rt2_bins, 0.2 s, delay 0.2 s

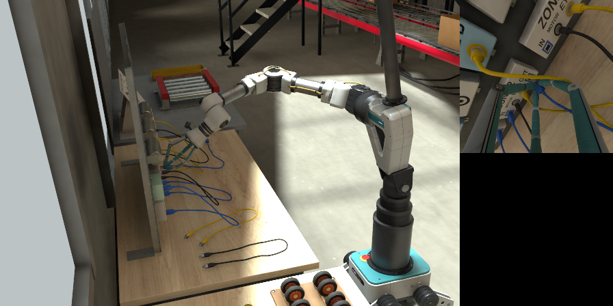R 897 -265 93, 80 -1 -60, -60 0 -80, 8, tips 0 -6 198, 12 5 200, -12 5 199. Base. Camera 1006 1560 986, -18 -88 -43, -97 23 -7

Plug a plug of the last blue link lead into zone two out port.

0 132 127 128 127 128 128 255 128 128 128 128 128 128 128 128 128 128 128 128
